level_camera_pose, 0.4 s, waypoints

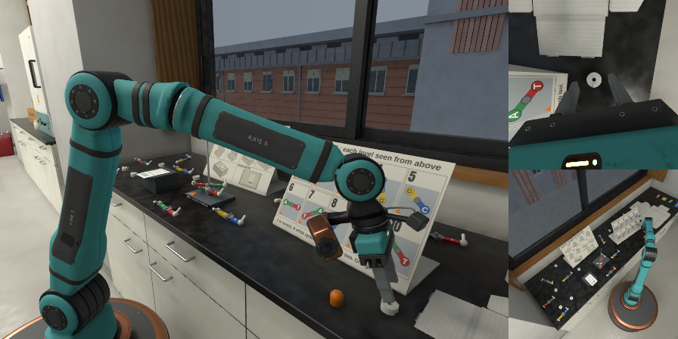R 261 376 472, 31 93 -18, -51 0 -86, 54. Base. Camera 1231, 0 28 96, 100 1 0
R565594368531593482449500414054 B500500500

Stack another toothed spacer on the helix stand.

R565603368531593482448500414054
